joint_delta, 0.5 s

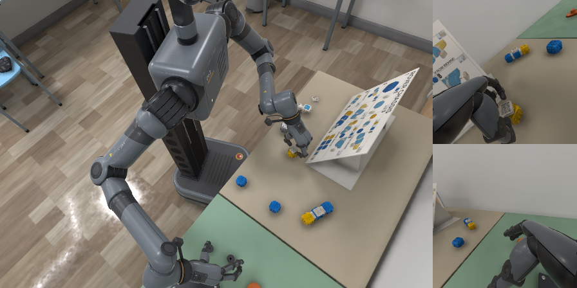R joints -46 42 47 111 106 -66 -5, 300 -522 111, 17 64 -75, 97 -26 0, 96, tips 16 -13 121, 29 104 124, 6 107 124, -13 40 66. L joints 24 30 -61 119 11 -71 48, 446 -48 40, -2 -6 -100, -87 50 -1, 22, tips 17 -20 108, 26 -73 109, 6 -43 75, -13 -40 66. Torso joints 609. Base. Camera 404 -598 1003, -25 44 -86, 94 32 -11

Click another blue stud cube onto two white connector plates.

R504491432578431572568469t500523502i498487501m500481500r500500499 L490563567578568473473500t499500500i500499500m500500499r500500500 B500500500
